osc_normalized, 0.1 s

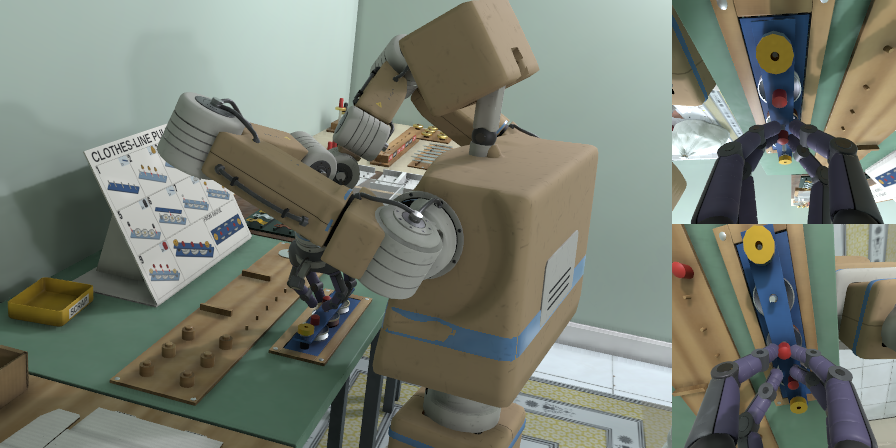R 277 -9 54, 0 0 -100, -100 7 0, 9, tips 0 -13 145, 0 13 145. L 274 24 56, 8 -41 -91, 98 18 0, 8, tips 0 14 145, 0 -11 145. Base. Camera -325 1147 635, 44 -84 -32, -87 -49 9

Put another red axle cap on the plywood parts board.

[0.066, -0.027, 0.023, 0.000, 0.000, 0.000, 1.00, 0.000, -0.015, 0.002, 0.000, 0.019, 0.007, -0.007, 0.017, 0.020, 0.071, 0.011, -0.049, 0.59, 0.000, 0.000, 0.000, 0.000, 0.000, 0.000, 0.000, 0.000, 0.000]
